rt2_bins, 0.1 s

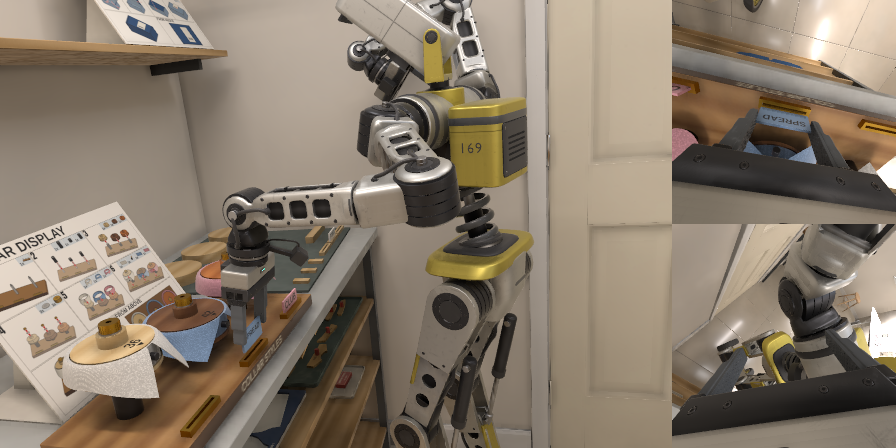R 175 -161 393, -72 -24 -64, -69 19 70, 110. L 144 536 83, 13 5 -99, -38 93 0, 71. Base. Camera -516 1067 467, 62 -74 -26, -78 -61 -11

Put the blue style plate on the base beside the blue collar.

0 128 128 128 128 128 128 0 128 128 128 128 128 128 113 128 128 128
